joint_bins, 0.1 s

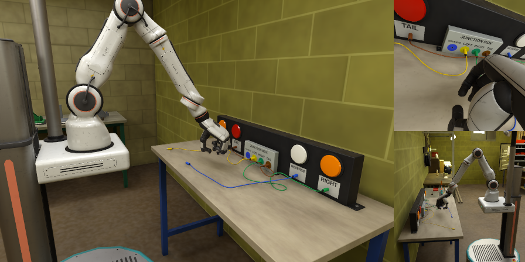R joints 5 22 127 -79 5 102, 590 -26 64, -4 20 -98, 87 -47 -13, 10, tips 24 45 154, 25 89 157, 9 62 105, -14 57 94, -31 56 85. Torso joints 526. Base. Camera 23 -972 452, 44 87 -24, 89 -45 1

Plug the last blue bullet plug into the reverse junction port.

132 126 132 133 115 115 19 128 128 128 128 128 128 128 128 128 128 128 128 128 128 128 128 128 128 128
